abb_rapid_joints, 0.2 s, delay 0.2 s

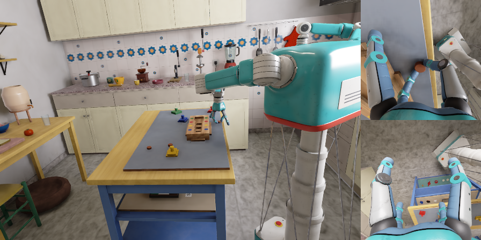R joints 74 95 -52 120 111 -99 -44, 349 -381 311, 0 0 -100, 0 100 0, 126, tips 0 -73 123, 72 0 123, 0 72 123, -72 0 123. L joints 73 30 -81 71 -99 75 -34, 516 127 25, 0 1 -100, -1 -100 -1, 19, tips 0 16 123, 89 0 115, 0 -16 123, -89 0 114. Torso joints 520. Base. Camera -528 936 518, 84 -43 -34, -48 -87 -9
T_ROB_R: MoveAbsJ [73.7,94.6,-51.8,120.2,110.8,-98.5,-43.7], vmax, fine, tool0;
T_ROB_R: g_MoveTo 126.1;
T_ROB_R: Set_thumb [0.0,-72.5,123.2];
T_ROB_R: Set_index [72.4,0.0,123.3];
T_ROB_R: Set_middle [0.0,72.4,123.3];
T_ROB_R: Set_ring [-72.4,0.0,123.3];
T_ROB_L: MoveAbsJ [72.9,29.6,-80.8,71.5,-98.8,75.3,-33.7], vmax, fine, tool0;
T_ROB_L: g_MoveTo 18.9;
T_ROB_L: Set_thumb [0.0,16.2,122.9];
T_ROB_L: Set_index [88.7,0.0,114.7];
T_ROB_L: Set_middle [0.0,-16.1,122.5];
T_ROB_L: Set_ring [-88.8,0.0,114.3];
Set_torso [520.2];
Set_base [0.0,0.0,0.0];

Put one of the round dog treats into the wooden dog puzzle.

T_ROB_L: MoveAbsJ [75.4,32.0,-79.2,74.8,-96.9,78.5,-28.3], vmax, fine, tool0;
T_ROB_L: g_MoveTo 3.8;
T_ROB_L: Set_thumb [0.0,13.5,121.7];
T_ROB_L: Set_index [87.0,0.0,115.6];
T_ROB_L: Set_middle [0.0,-12.0,120.6];
T_ROB_L: Set_ring [-86.0,0.0,116.4];
Set_base [0.1,0.0,0.0];
